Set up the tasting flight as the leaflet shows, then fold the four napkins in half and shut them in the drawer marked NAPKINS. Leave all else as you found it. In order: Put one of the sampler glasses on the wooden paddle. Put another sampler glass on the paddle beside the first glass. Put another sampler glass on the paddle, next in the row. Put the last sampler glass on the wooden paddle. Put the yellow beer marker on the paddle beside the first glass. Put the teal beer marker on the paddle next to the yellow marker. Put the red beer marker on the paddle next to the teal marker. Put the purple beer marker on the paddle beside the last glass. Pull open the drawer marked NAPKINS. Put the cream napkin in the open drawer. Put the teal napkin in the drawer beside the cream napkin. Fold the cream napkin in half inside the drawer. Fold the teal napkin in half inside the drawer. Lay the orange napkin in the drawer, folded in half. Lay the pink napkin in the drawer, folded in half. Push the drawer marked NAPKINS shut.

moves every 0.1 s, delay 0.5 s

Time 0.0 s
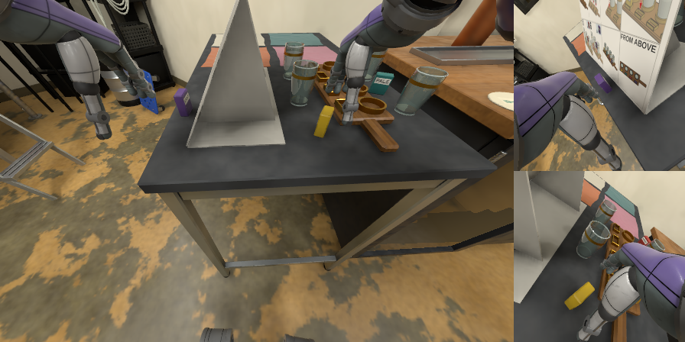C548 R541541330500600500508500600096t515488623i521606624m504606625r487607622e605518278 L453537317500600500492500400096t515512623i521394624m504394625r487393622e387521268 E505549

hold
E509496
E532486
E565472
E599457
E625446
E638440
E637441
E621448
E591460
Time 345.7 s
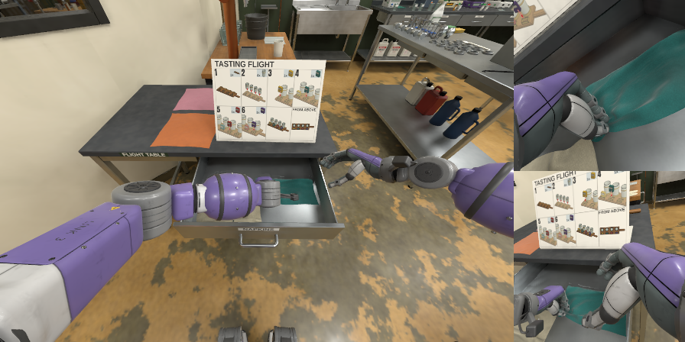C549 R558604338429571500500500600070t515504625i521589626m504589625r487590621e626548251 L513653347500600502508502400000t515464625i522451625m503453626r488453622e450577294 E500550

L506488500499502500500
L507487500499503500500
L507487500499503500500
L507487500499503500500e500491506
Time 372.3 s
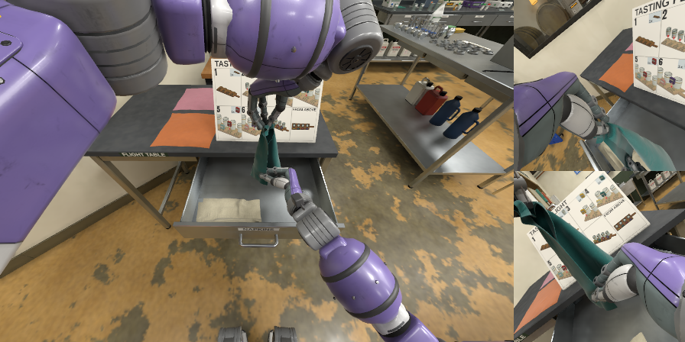C549 R509605338418531549551500586000t514541626i522551626m503550626r487547622e578606233 L508563347487599506590514458000t515464625i522451625m503453626r488453622e469511305 E500550

hold
Rt502517495
hold
hold
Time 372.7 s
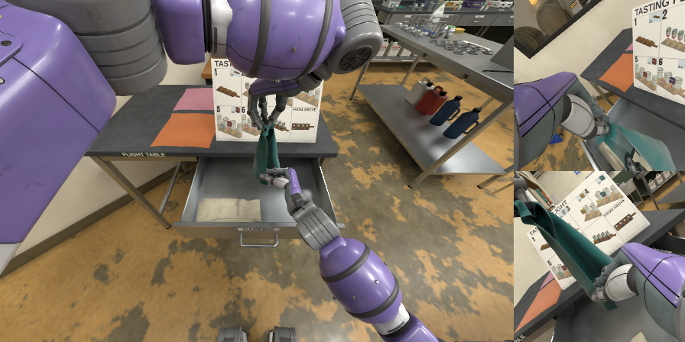C549 R509605338418531549551500586000t514541626i522551626m503550626r487547622e578606233 L508563347487599506590514458000t515464625i522451625m503453626r488453622e469511305 E500550

hold
hold
hold
hold
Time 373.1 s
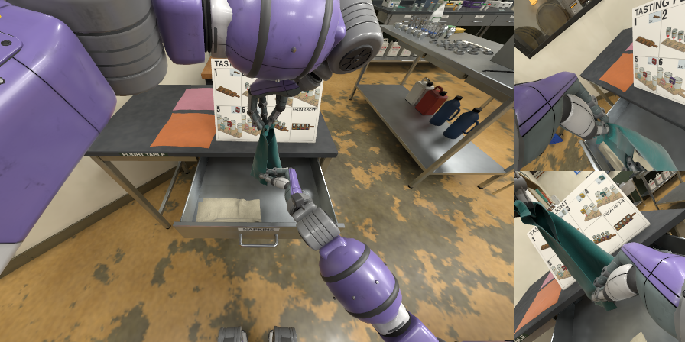C549 R509605338418531549551500586000t514541626i522551626m504550626r487547622e578606233 L508563347487599506590514458000t515464625i522451625m503453626r488453622e469511305 E500550

hold
hold
hold
hold
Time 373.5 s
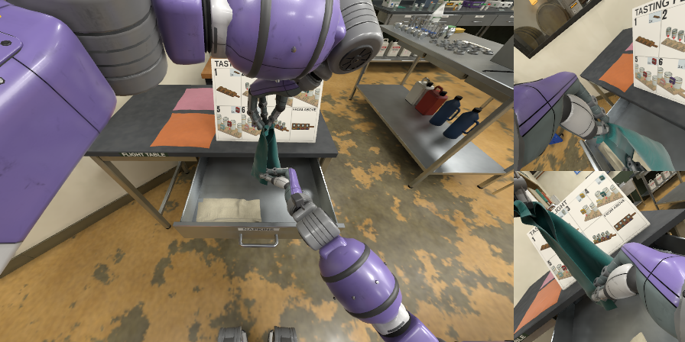C549 R509605338418531549551500586000t514542626i522551626m503550626r487547622e578606233 L508563347487599506590514458000t515464625i522451625m503453626r488453622e469511305 E500550

hold
hold
hold
hold
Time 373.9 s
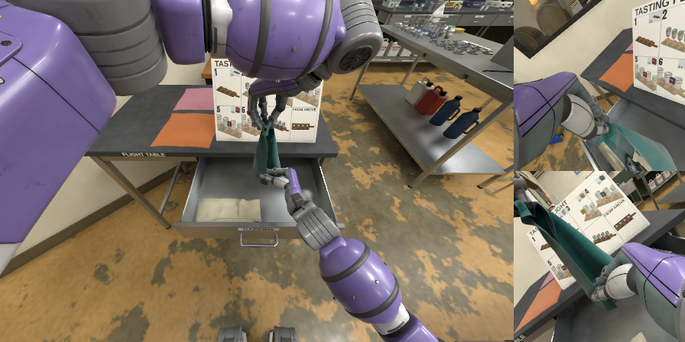C549 R509605338418531549551500586000t514542626i522551626m503550626r487547622e578606233 L508563347487599506590514458000t515464625i522451625m503453626r488453622e469511305 E500550

hold
R504500500499500498500 L500501500500499499500
R508501500499499497500 L500502500500498498500
R510501500499498495500 L500503500500498498500
R510500500499498495500 L500503500500497498500
R511500500498498494500 L500503500500497498500
R512500500498497494500 L500504500499497498500
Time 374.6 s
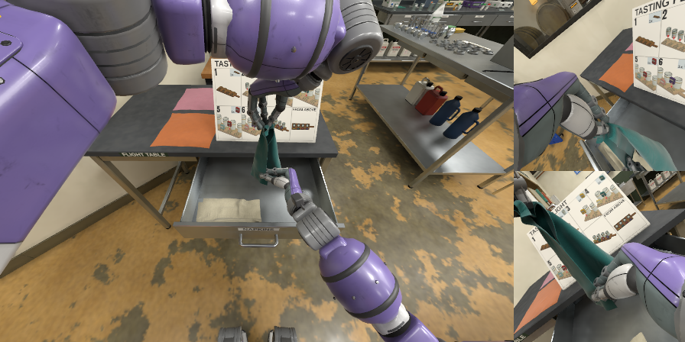C549 R509605338418531549551500586000t514542626i522551626m503550626r487547622e578606233 L508563347487599506590514458000t515464625i522451625m503453626r488453622e469511305 E500550

R513500500498497494500e525486511 L500504500499497497500
R514499501498497493500e525484511 L501504500499496497500
R514499501498497492500 L500504500500496497500
R515498501498496492500 L500504499500496497500
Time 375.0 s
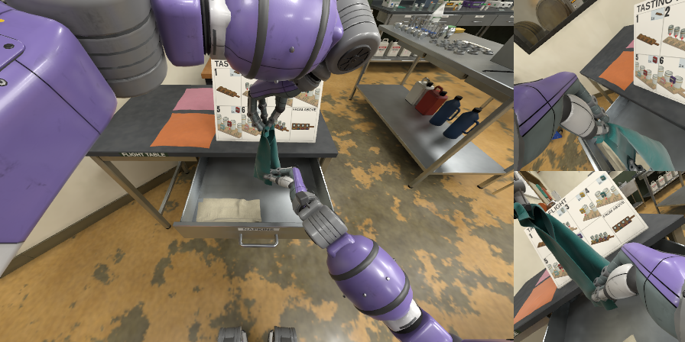C549 R513606337420537547550498587000t514542626i522551626m503550626r487547622e584603235 L508564347490599506591512461000t515464625i522451625m503453626r488453622e468512305 E500550

R515498500497496492500 L500505499500496497500
R515497501497496492500 L500505500499496497500
R516497501498496491500 L500505500499495496500
R516496501498496491500 L500505500499495496500
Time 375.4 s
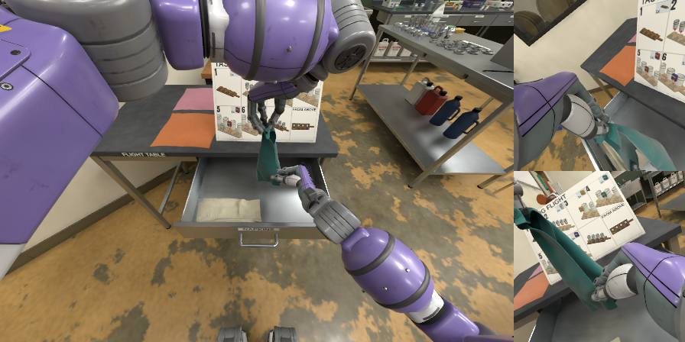C549 R519606338422546542545496589000t514542626i522551626m503550626r487547622e595597240 L509566347494600504594507466000t515464625i522451625m503453626r488453622e468513306 E500550

R516494502497496490500 L500505500500495496500
R515494502497496490500 L500505500500495496500
R515493502497496490500 L500505500499495496500
R515493502497496490500 L500506500499495496500
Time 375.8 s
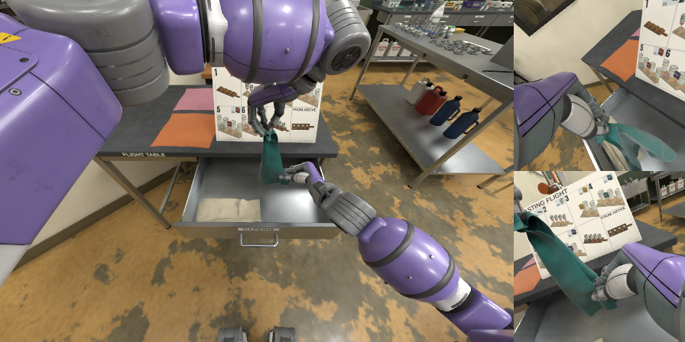C549 R526606338426557536540494592000t514542626i522551626m503550626r487547622e604589244 L509569347498600503596503472000t515464625i522451625m503453626r488453622e467515306 E500550

R515492502497496490500 L500506499500495496500e498500501
R514492502497496490500 L500506499500495496500e497497500
R513490503497495490500 L500505499499495496500e499496500
R512490503497495490500 L500505500499494496500e499498500
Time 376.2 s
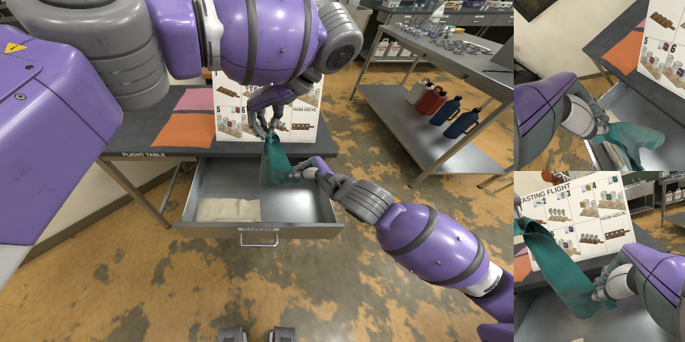C549 R532604338433568530534492594000t514542626i522551626m503550626r487547622e611580249 L509571347504600503598497479000t515464625i522451625m503453626r488453622e466517307 E500550

R512490503497496490500 L500506500499494496500e498499500
R511490503497496490500 L500505500499495496500e498498500
R510489503497496490500 L500505500500495496500e497498500
R509489503497496490500 L500506499500495496500e496498500
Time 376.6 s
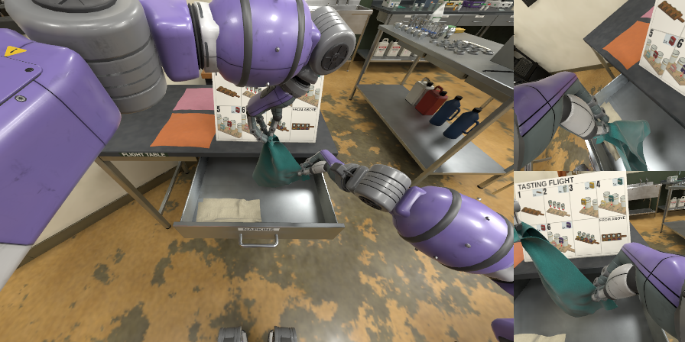C549 R538601338441577524528492596000t514542626i522551626m503550626r487547622e615574252 L509573346509600503599492485000t515464625i522451625m503453626r488453622e465517307 E500550

R508488503497496491500 L500505499499495496500
R507489503497496491500 L500505500499495496500
R506489504498496491500 L500505500499495497500
R505490504498496491500 L500505500500496497500
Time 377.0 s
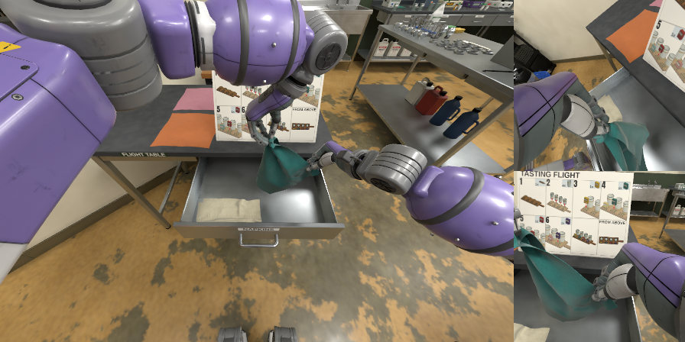C549 R543597339451586517521492598000t514542626i522551626m503550626r487547622e617567256 L509575346514599502599486493000t515464625i522451625m503453626r488453622e464516307 E500550

R505490503498497492500 L500505499500496497500
R504490503498497492500 L500505499500496497500
R503490503497497492500 L500504500499496497500
R502490503497497493500e496492512 L500504500499496497500
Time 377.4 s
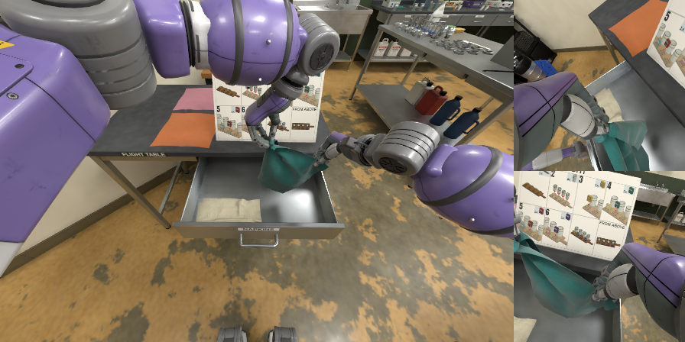C549 R548592340464593510513494599000t514542626i522551626m503550626r487547622e617562261 L510577346520598503598480502000t515464625i522451625m503453626r488453622e462516307 E500550

R502490503498497493500 L500504500500496497500
R502491503499497493500 L500504499500497497500
R501493502498497494500 L500504499499497497500
R501492502498498495500 L500503500499497498500
